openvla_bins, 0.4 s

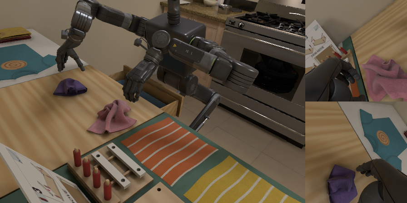R -360 -145 1045, 11 87 49, -95 -5 31, 96, tips 15 -12 123, 21 104 125, 4 106 125, -12 107 122, -28 103 103. L -73 -24 895, -15 87 48, 64 -28 72, 34, tips 15 -22 124, 21 -72 126, 4 -71 125, -13 -72 122, -28 -74 109. Base. Camera 739, 9 -84 -54

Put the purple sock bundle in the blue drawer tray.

117 142 136 130 148 153 255 128 128 128 128 128 128 128 128 128 128 128 128 128 128 128 128 128 128 128 128 128 91 128 128 128 128 128 128 128 128 128 128 128 128 128 128 128 128 128 128
